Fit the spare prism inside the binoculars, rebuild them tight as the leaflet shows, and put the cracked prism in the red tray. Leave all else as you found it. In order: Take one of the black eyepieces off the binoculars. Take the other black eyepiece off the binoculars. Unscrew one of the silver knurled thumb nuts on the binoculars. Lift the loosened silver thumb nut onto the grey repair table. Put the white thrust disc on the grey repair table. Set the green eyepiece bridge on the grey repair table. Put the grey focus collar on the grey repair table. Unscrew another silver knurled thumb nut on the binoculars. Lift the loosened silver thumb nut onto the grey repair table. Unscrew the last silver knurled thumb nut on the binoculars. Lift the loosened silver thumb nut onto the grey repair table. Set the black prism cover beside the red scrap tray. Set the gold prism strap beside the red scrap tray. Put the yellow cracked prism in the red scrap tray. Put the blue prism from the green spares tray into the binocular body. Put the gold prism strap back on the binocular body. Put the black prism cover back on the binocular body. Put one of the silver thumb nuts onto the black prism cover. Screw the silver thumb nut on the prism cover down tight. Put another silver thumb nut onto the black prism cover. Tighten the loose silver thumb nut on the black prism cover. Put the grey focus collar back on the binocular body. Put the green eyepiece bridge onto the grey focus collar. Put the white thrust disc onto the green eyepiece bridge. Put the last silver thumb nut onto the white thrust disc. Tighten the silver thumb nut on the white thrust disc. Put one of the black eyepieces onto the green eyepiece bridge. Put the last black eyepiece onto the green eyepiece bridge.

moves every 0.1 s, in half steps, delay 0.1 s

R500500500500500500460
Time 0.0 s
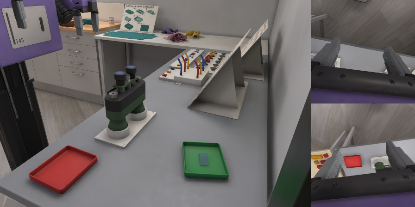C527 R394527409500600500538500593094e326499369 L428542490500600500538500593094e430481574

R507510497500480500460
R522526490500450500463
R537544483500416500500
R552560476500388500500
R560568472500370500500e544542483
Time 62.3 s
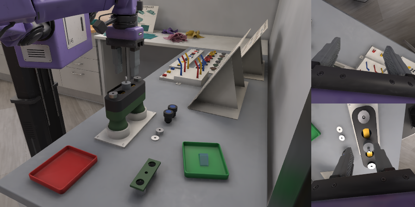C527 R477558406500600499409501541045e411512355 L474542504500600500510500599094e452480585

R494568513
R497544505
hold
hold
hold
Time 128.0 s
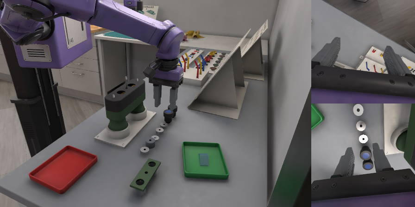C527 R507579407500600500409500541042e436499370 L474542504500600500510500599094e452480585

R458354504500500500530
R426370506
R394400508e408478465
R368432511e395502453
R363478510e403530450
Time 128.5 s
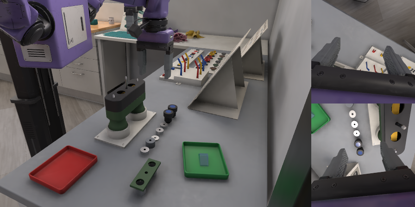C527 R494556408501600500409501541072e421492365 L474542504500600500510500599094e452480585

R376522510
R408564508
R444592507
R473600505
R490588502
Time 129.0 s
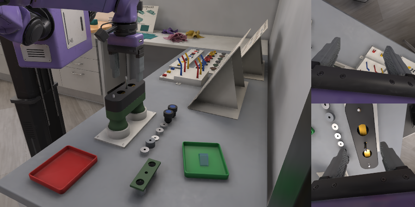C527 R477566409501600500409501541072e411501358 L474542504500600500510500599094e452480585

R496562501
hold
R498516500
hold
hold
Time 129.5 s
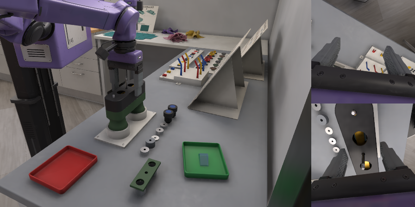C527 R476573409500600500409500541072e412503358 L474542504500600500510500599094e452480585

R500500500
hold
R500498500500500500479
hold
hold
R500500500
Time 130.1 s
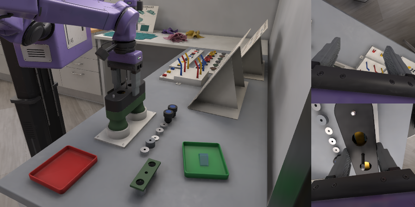C527 R477574409500600500409500541055e412503358 L474542504500600500510500599094e452480585

R500492500
R500478500500500500494
R500456500e492492502
R500432500e491484504
R500406500e487476507
R500380498e487472509
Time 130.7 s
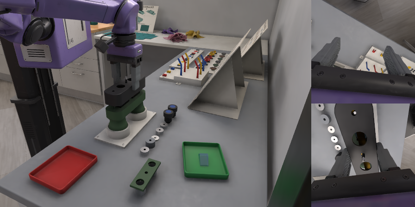C527 R477567409501600500409500541055e411502358 L474542504500600500510500599094e452480585

R498380478e481498498
R495398442e475536485
R491432402e460568473
R489462370e456584472
R490484353e452590475
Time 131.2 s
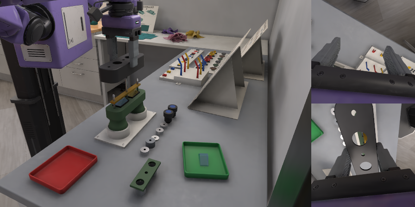C527 R476548401501600501409500541055e406504356 L474542504500600500510500599094e452480585

R489496347
R489502347
R487504348
R488516352
R489534358
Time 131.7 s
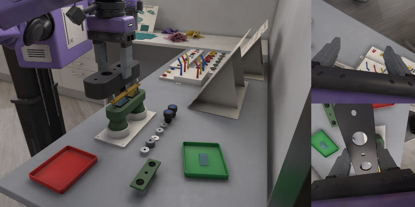C527 R474547373501600501409500541055e398519353 L474542504500600500510500599094e452480585

R490558374
R491582400e471544499
R492600428e474542503
R495612454e472538503
R497618474498500500500e474540505
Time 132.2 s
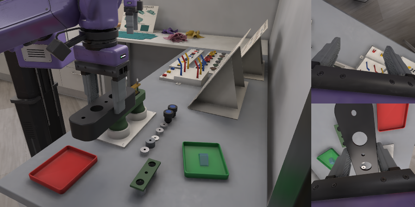C527 R473559352500600501409500541055e393528352 L474542504500600500510500599094e452480585

R498622488e483540505
R499624494e481536506
R500626498
R498624500
R498618500
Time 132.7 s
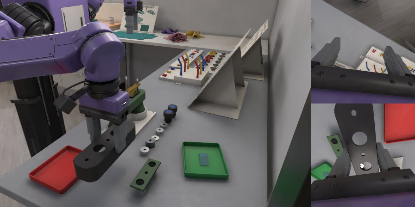C527 R473582350499600500409499541055e390535353 L474542504500600500510500599094e452480585

R498600500
R498578500
R500552500
hold
hold
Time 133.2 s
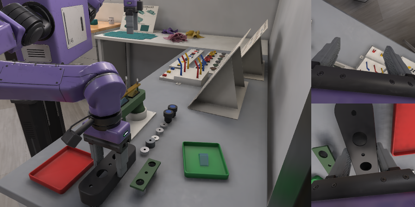C527 R473599350500600500409500541055e389537354 L474542504500600500510500599094e452480585

hold
R498502500
hold
hold
R500500500500500500517
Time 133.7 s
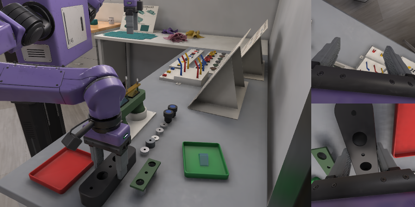C527 R473599350500600500409500541055e389537354 L474542504500600500510500599094e452480585

hold
hold
hold
R500486500
R500464502
R500430502
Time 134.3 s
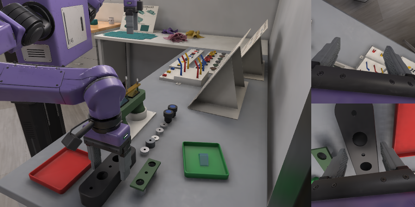C527 R473599350500600500409500541072e389537354 L474542504500600500510500599094e452480585

R500394502
R500366502
R501350504
R501346514498500502460
R503350534
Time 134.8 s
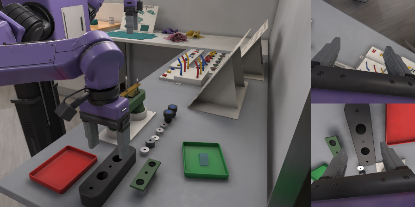C527 R473580350501600500409500541072e389535353 L474542504500600500510500599094e452480585

R504366564
R506392597500498500500
R508424625
R510456645
R510478655
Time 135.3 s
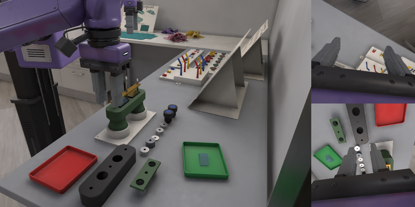C527 R473557362501600499409501541032e394527352 L474542504500600500510500599094e452480585

R511492661
R509498661
R509502663
R509516651
R507540631
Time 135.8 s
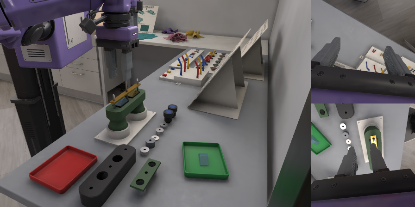C527 R476554391500600499408501540032e403515353 L474542504500600500510500599094e452480585

R504570595
R503594556
R501600526
R498588511
R499564504
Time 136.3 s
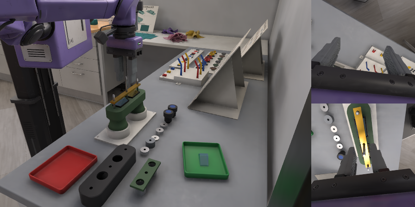C527 R477565409500600499409500540032e412509356 L474542504500600500510500599094e452480585

hold
hold
hold
hold
hold
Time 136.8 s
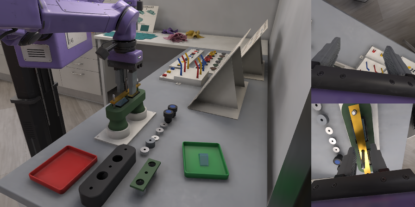C527 R477573409500600500408500540032e412511356 L474542504500600500510500599094e452480585

R500500500500500500479
hold
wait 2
R500498500
R500486500500500500494
R500466500
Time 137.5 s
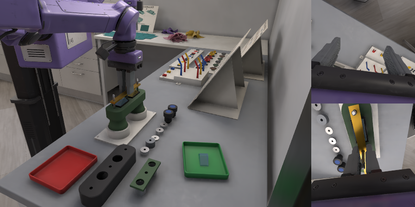C527 R477573409500600500408500540016e412511356 L474542504500600500510500599094e452480585

R500438500
R499414496
R498398478
R495396454
R493422412
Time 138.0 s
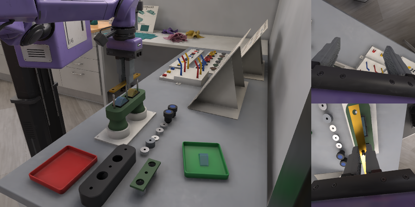C527 R477560408500600500408500540016e410508356 L474542504500600500510500599094e452480585

R490454376
R488480354
R488494345
R488500343
R488504343
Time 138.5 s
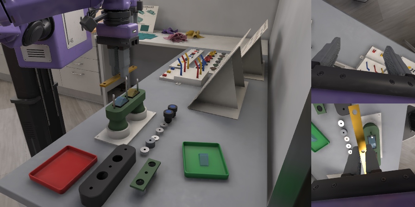C527 R475552388501600501408500540016e401516353 L474542504500600500510500599094e452480585

R486518344
R487536350
R487562370
R490584396
R492604428
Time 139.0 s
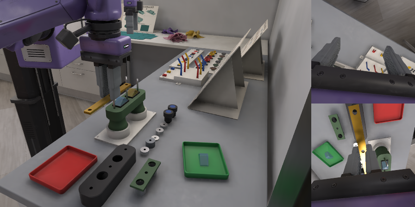C527 R473557357500600501408500540016e393529353 L474542504500600500510500599094e452480585

R495616454
R497626476
R498628488
R499626496
R500616498
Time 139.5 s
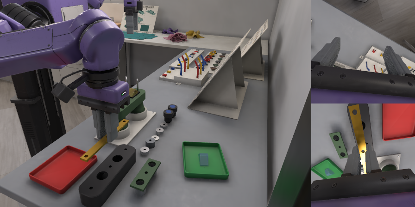C527 R473577350500600500409500540016e390536353 L474542504500600500510500599094e452480585

R500594500
R498570500
R498544500
hold
hold
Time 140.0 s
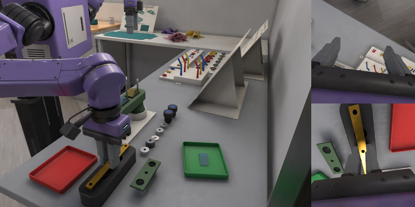C527 R473594350500600500408500540016e389539354 L474542504500600500510500599094e452480585

hold
hold
R500502500500500500516
hold
hold
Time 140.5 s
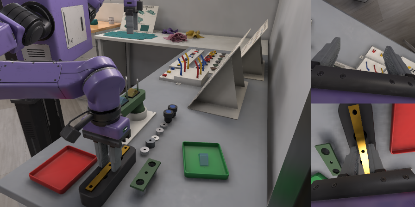C527 R473595350500600500408500540032e388539354 L474542504500600500510500599094e452480585

hold
R500496500
R500476500
R500450500
R500414500
R500384502
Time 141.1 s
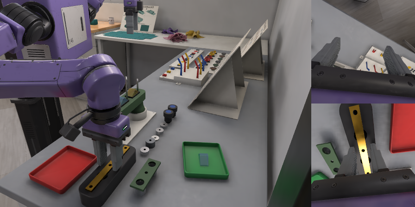C527 R473593350500600500408500540032e388539354 L474542504500600500510500599094e452480585

R501362506
R501352514500500502508
R505356536
R508368562
R512394595
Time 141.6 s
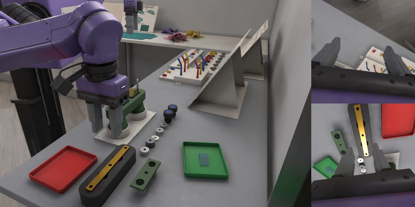C527 R473569351501600500409500541040e391533353 L474542504500600500510500599094e452480585

R513424622
R515454642
R517478650
R518492655
R518498655
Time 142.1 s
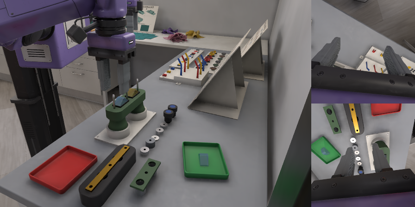C527 R476554375500600499409500540040e399520353 L474542504500600500510500599094e452480585

R516500658
R516502658
R516506658
R514516648
R512546616
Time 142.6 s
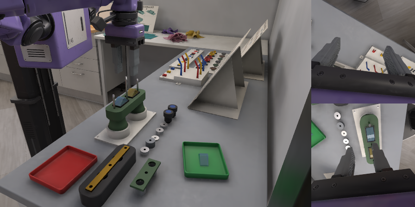C527 R479554405499600499409500540040e412503358 L474542504500600500510500599094e452480585

R507578578e555490520
R504602542e538520505
R501610518
R499596506
R498576502
